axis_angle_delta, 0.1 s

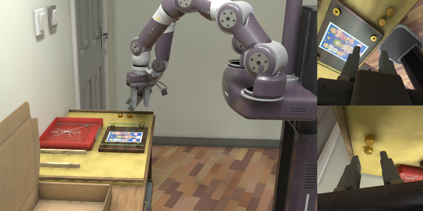R 513 -249 72, 56 -8 -82, -22 95 -24, 39. L 458 -77 135, 2 -1 -100, -90 -43 -1, 39. Base. Camera 347 1361 613, 3 -95 -32, -100 -3 1

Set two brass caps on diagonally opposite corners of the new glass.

right position: -0.1 0.0 -0.1; rotation: 0.08 0.98 0.20 9.8; gripper: 4.5
left position: 0.1 -2.9 -1.1; rotation: -0.05 -0.06 -1.00 8.0; gripper: 4.5
base: 0.0 0.0 0.0
